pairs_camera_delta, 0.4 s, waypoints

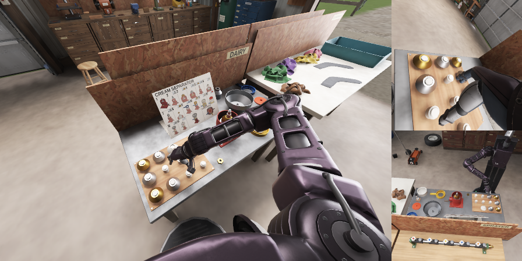R -69 152 586, 9 66 75, -95 -18 27, 81, tips 13 -8 104, 20 86 105, 5 87 105, -8 34 55, -18 33 50. Base. Head -18 50. Camera 680, 0 -64 -77

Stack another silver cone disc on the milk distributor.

position x=-43 y=+82 z=+23 rotation rx=-0.2 ry=-4.0 rz=-4.7 thumb thumb_x=+0 thumb_y=+0 thumb_z=+0 index index_x=+0 index_y=+1 index_z=-1 middle middle_x=+0 middle_y=+0 middle_z=+0 ring ring_x=+0 ring_y=+0 ring_z=-1 little little_x=+0 little_y=+1 little_z=-1 | base forward=+0 left=+0 turn_left=+0.0
